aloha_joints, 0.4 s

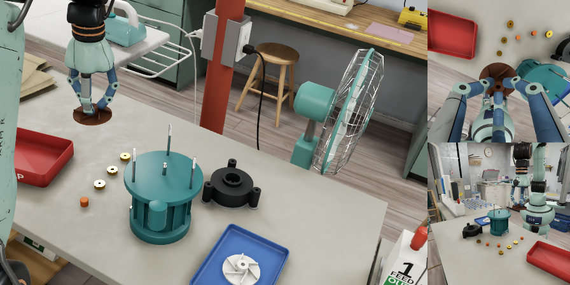R joints 0 13 94 0 63 116, 474 -6 251, 1 -1 -100, -45 -89 0, 18, tips 0 -17 147, 14 8 146, -15 8 146. Torso joints 248. Base. Camera -286 -227 733, 82 -4 -58, 4 -99 13
[0.009, 0.230, 1.648, -0.008, 1.095, 2.028, 0.12, 0.000, -0.017, 0.147, 0.014, 0.008, 0.146, -0.015, 0.008, 0.146, 0.248, 0.000, 0.000, 0.000]

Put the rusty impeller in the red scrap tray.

[-0.145, 0.372, 1.569, -0.030, 1.031, 1.752, 0.02, 0.000, -0.005, 0.141, 0.001, 0.000, 0.138, -0.002, -0.001, 0.139, 0.248, 0.000, 0.000, 0.000]
